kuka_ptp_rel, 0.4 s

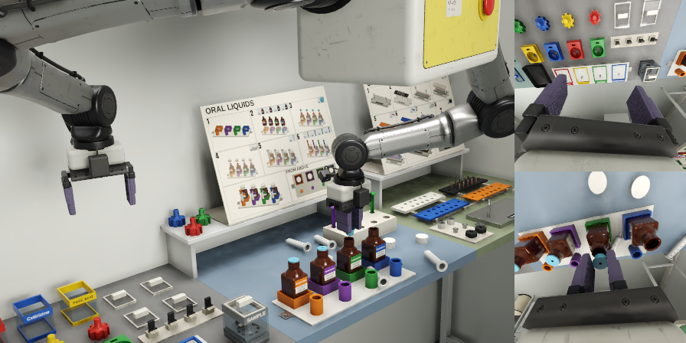R joints -11 42 -33 113 27 -80 53, 263 -277 987, 0 0 -100, -22 -98 0, 22. L joints 80 46 -110 105 74 -66 36, 472 231 1159, 0 0 -100, -47 -88 0, 94. Torso joints 677. Base. Camera -389 795 1486, 63 -73 -28, -77 -64 -5

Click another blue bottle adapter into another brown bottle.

R: PTP_REL {A1 0.32, A2 -0.25, A3 -0.20, A4 -0.23, A5 0.18, A6 -0.21, A7 -0.35}
R: GRIP(0.4)
